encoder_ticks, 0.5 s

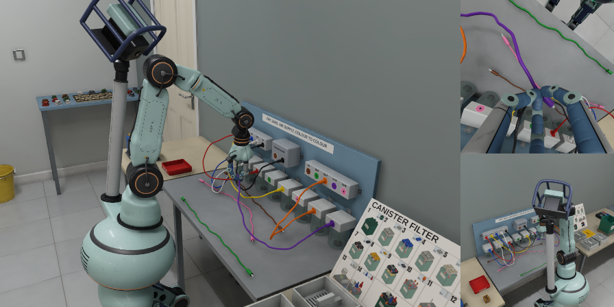R joints 10 -3 122 6 51 -103, 334 -45 207, 1 5 -100, 0 100 5, 0, tips 0 -1 146, 10 9 146, -6 4 142. Torso joints 215. Base. Camera -397 -1257 871, 46 81 -37, 87 -49 0
2158,2010,3441,2111,2631,877,0,0,-1,146,10,9,146,-6,4,142,215,0,0,2048

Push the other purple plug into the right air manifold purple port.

2297,2077,3286,2142,2716,972,56,0,35,109,-33,-19,93,31,-18,98,215,0,0,2048
